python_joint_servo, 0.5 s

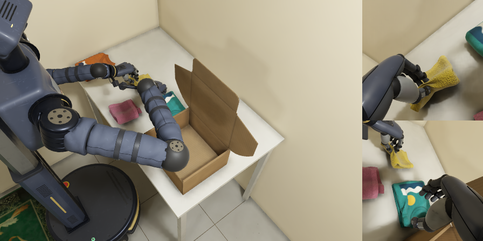R joints 74 47 -91 123 51 -55 40, 453 -70 958, 0 0 -100, 70 71 0, 50, tips 15 14 125, 21 79 126, 4 79 126, -12 80 122, -27 82 109. L joints -2 28 -27 118 -14 -59 46, 490 190 842, 32 2 -95, -95 -5 -32, 4, tips 16 -36 125, 22 -56 126, 4 -55 126, -12 -48 122, -28 -50 109. Torso joints 746. Base. Camera 79 -804 1933, 34 48 -81, 81 -58 0
right.servo_j([1.297, 0.819, -1.585, 2.150, 0.897, -0.960, 0.694])
right.gripper.move(0.050)
right.move_thumb(0.015, 0.014, 0.125)
right.move_index(0.021, 0.079, 0.126)
right.move_middle(0.004, 0.079, 0.126)
right.move_ring(-0.012, 0.080, 0.122)
right.move_little(-0.027, 0.082, 0.109)
left.servo_j([-0.040, 0.487, -0.478, 2.064, -0.241, -1.033, 0.806])
left.gripper.move(0.004)
left.move_thumb(0.016, -0.036, 0.125)
left.move_index(0.022, -0.056, 0.126)
left.move_middle(0.004, -0.055, 0.126)
left.move_ring(-0.012, -0.048, 0.122)
left.move_little(-0.028, -0.050, 0.109)
torso.move(0.746)
base.move(0.000, 0.000, 0.000)

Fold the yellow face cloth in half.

right.move_little(-0.028, 0.082, 0.109)
left.servo_j([-0.136, 0.480, -0.473, 2.065, -0.348, -0.950, 0.859])
left.gripper.move(0.000)
left.move_thumb(0.016, -0.048, 0.121)
left.move_index(0.021, -0.048, 0.123)
left.move_middle(0.004, -0.050, 0.124)
left.move_ring(-0.013, -0.048, 0.121)
